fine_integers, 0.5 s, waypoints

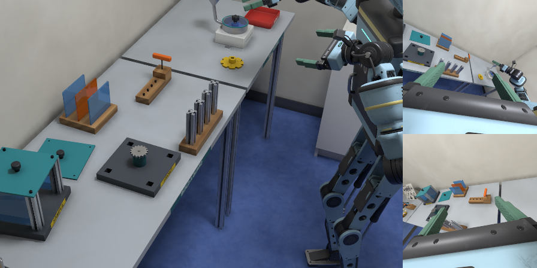R 458 -379 400, 93 -4 -38, -11 -98 -17, 110. L 378 196 530, 61 -74 -29, -63 -68 39, 110. Base. Camera 879 1576 1325, -11 -78 -62, -99 11 3
45790,-37904,39988,-25238,2866,-17066,11000,37755,19581,52993,20179,-4705,12250,11000,0,0,0

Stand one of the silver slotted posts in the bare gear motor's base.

38676,-39619,30113,-28923,6520,-9719,11000,37756,19589,52983,20186,-4704,12246,11000,-1,1,0
